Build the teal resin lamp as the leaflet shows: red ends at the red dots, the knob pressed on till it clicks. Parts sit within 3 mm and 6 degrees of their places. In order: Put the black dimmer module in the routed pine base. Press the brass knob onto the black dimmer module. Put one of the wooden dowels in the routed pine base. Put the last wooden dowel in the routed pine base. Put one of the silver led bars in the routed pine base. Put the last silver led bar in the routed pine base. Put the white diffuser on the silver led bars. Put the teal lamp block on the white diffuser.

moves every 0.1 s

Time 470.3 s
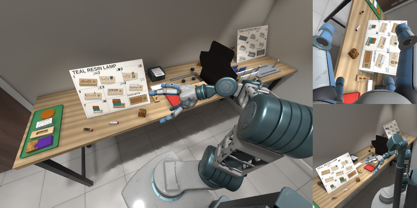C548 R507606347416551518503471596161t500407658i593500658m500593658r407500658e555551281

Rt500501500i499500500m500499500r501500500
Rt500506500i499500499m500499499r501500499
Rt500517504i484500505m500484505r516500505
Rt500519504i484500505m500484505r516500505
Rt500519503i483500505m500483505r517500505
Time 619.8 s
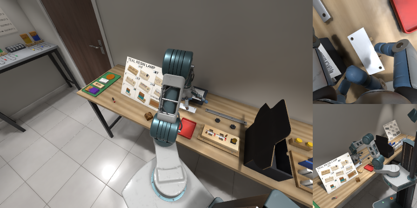C548 R554663397522597495405522520082t500376638i541500657m500477598r459500657e517557347

R501517499
R501518499
R501516500
R501512500
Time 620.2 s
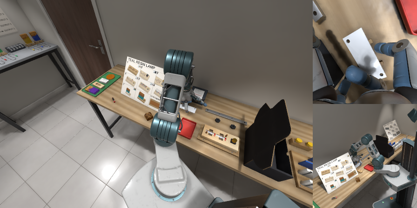C548 R555671397522597495405522520082t500376638i541500657m500477598r459500657e519559350

R500507499
hold
hold
hold
Ri494500502r506500502
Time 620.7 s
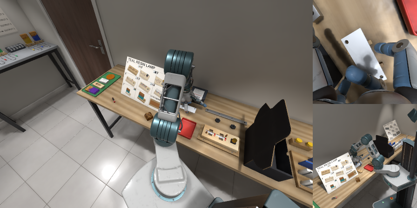C548 R555672396522597496405522520082t500376638i541500657m500477598r459500657e519560351

Ri490500499r510500499
Ri485500496r515500496
Ri485500495r515500495
Ri485500495r515500495
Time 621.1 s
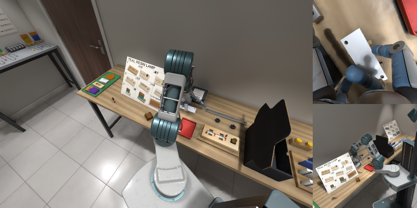C548 R555672396522597496405522520082t500376638i533500657m500477598r467500657e519560351

Ri485500495r515500495
hold
hold
hold
R500491498
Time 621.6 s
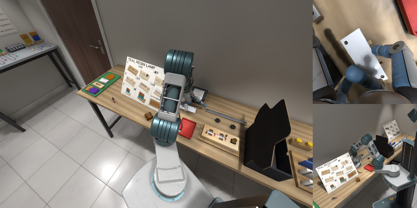C548 R555672396522597496405522520082t500376638i533500657m500477598r467500657e519560351

R500483494
R500478481
R499477466501500500500
R501477452505500499500
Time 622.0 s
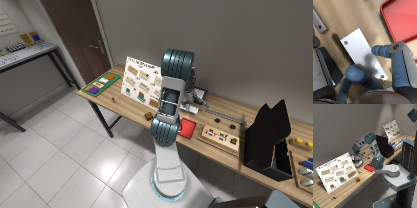C548 R555662386522597498405522520082t500376638i533500657m500477598r467500657e516555340

R504480446509499498500
R505487456510499498500e476493446
R506493470508500498500e477499466
R506496478506500499500e477501479
